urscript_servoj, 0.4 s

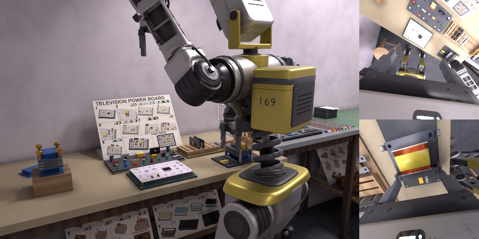R joints 73 76 -101 125 -110 70 -19, 312 -303 72, 0 1 -100, -95 31 0, 95. L joints 142 2 -120 60 -34 98 -132, 441 10 492, 0 0 -100, 0 -100 0, 110. Torso joints 463. Base. Camera -434 782 489, 68 -70 -22, -72 -70 -2
servoj([1.2656, 1.3295, -1.7608, 2.1793, -1.9210, 1.2177, -0.3328]) # right
rq_move(34) # right
servoj([2.4706, 0.0263, -2.0948, 1.0446, -0.5870, 1.7111, -2.3049]) # left
rq_move(0) # left
set_torso([0.463])
set_base([0.000, 0.000, 0.0000])

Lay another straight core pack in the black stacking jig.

servoj([1.2480, 1.3191, -1.7687, 2.1648, -1.9386, 1.1983, -0.3281]) # right
rq_move(56) # right
